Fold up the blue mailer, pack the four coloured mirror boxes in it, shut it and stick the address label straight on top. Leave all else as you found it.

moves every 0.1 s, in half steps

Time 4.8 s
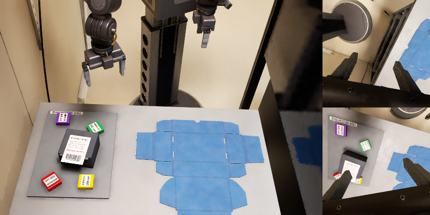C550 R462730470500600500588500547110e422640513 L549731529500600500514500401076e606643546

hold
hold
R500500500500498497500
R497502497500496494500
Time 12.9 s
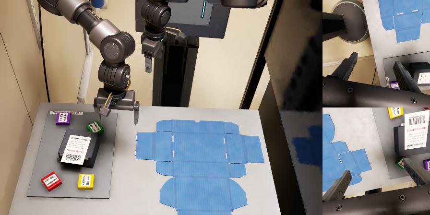C550 R475744437500600500400500506110e434653479 L503731492500600500460500408076e561643478

R501502501 L501502501
R500514500e500514500 L500514500e500514500
R499532499e500530500 L499530499e500530500
R499546499e500546500 L500546500e499546499
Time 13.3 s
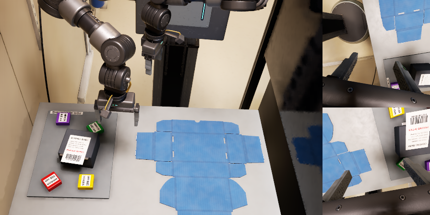C550 R475748437500600500400500506110e434655478 L503735493500600500460500408076e560646478

R500556500e500552497 L500556500e497552497
R501554501e500552497 L501556501e497552497
R501548501e500548500 L500548500e499546499
R500542500e500544500 L500542500e500544500
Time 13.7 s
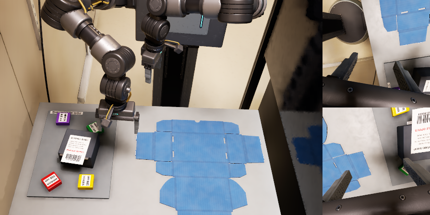C550 R475758437500600500400500505110e433665478 L503746492500600500460500408076e560656477

R500540500e500542500 L500542500e501542501
R500536500e500538503 L501536501e503540503
R500522500e502526504 L500522500e504528504
hold
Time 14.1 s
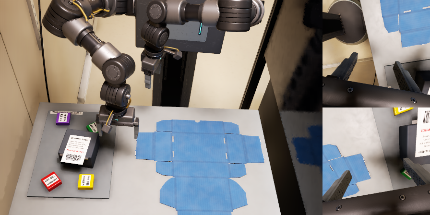C550 R474764436500600500400500506110e434673479 L503752493500600500460500408076e560664477

hold
L501500501
hold
hold
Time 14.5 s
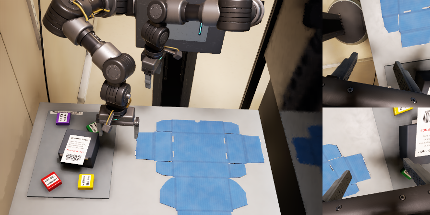C550 R475764437500600500400500506110e434673479 L503751493500600500460500408076e561664478

R518514495501500501460 L521512484500496500500
R539530490500498503460 L543524466500490497500
R569552482500496506460 L573542442498484496500
R588566472499494507500 L593554426500480494500
